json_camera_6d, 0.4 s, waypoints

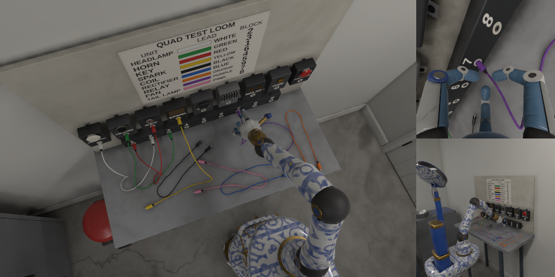R 148 -84 1236, -23 -47 86, 21 83 51, 27, tips 0 -21 132, 19 11 133, -19 11 133. Base. Camera 1225, 0 -32 -95
{"arm": {"position": [0.148, -0.084, 1.236], "rotation": [0.951, -0.295, 0.090, 0.210, 0.834, 0.510], "gripper": 0.027, "thumb": [0.000, -0.021, 0.132], "index": [0.019, 0.011, 0.133], "middle": [-0.019, 0.011, 0.133]}, "base": [0.000, 0.000, 0.000]}

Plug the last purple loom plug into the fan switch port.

{"arm": {"position": [0.152, -0.078, 1.217], "rotation": [0.951, -0.295, 0.088, 0.212, 0.835, 0.508], "gripper": 0.026, "thumb": [0.000, -0.021, 0.132], "index": [0.018, 0.011, 0.133], "middle": [-0.018, 0.011, 0.132]}, "base": [0.000, 0.000, 0.000]}
